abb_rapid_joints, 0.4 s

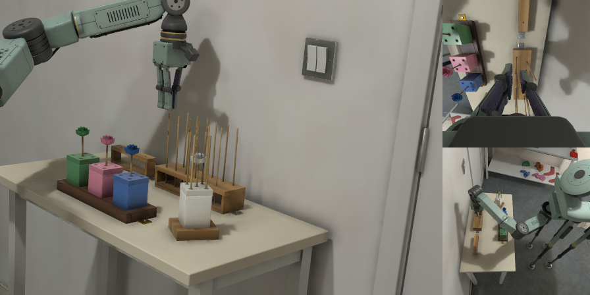R joints -47 110 74 81 72 108 50, 763 33 223, 0 0 -100, 100 2 0, 14. Torso joints 618. Base. Camera -317 -1263 520, 68 69 -23, 72 -68 8
MoveAbsJ [-46.9,109.6,74.0,80.7,72.3,108.1,49.6], vmax, fine, tool0;
g_MoveTo 14.1;
Set_torso [617.8];
Set_base [0.0,0.0,0.0];

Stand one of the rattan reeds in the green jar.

MoveAbsJ [-47.9,107.4,75.3,84.0,73.7,105.7,48.4], vmax, fine, tool0;
Set_base [-0.2,0.1,0.0];
